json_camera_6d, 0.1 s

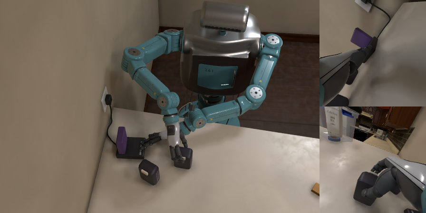R 95 188 1425, 40 72 57, -29 69 -67, 61, tips 15 9 125, 21 85 126, 4 85 125. L 9 194 1589, -28 80 54, 91 3 42, 31, tips 56 -104 75, 27 -145 94, 4 -153 102. Camera 2321, -3 -60 -80
{"right": {"position": [0.095, 0.188, 1.425], "rotation": [0.868, -0.104, -0.485, -0.290, 0.688, -0.665], "gripper": 0.061, "thumb": [0.015, 0.009, 0.125], "index": [0.021, 0.085, 0.126], "middle": [0.004, 0.085, 0.125]}, "left": {"position": [0.009, 0.194, 1.589], "rotation": [-0.319, -0.604, 0.730, 0.906, 0.032, 0.422], "gripper": 0.031, "thumb": [0.056, -0.104, 0.075], "index": [0.027, -0.145, 0.094], "middle": [0.004, -0.153, 0.102]}}

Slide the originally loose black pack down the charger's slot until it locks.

{"right": {"position": [0.094, 0.190, 1.425], "rotation": [0.868, -0.103, -0.486, -0.290, 0.689, -0.664], "gripper": 0.054, "thumb": [0.015, 0.012, 0.124], "index": [0.021, 0.081, 0.126], "middle": [0.004, 0.080, 0.125]}, "left": {"position": [0.016, 0.207, 1.608], "rotation": [-0.291, -0.592, 0.751, 0.939, -0.025, 0.344], "gripper": 0.015, "thumb": [0.056, -0.104, 0.075], "index": [0.033, -0.113, 0.118], "middle": [0.005, -0.147, 0.109]}}
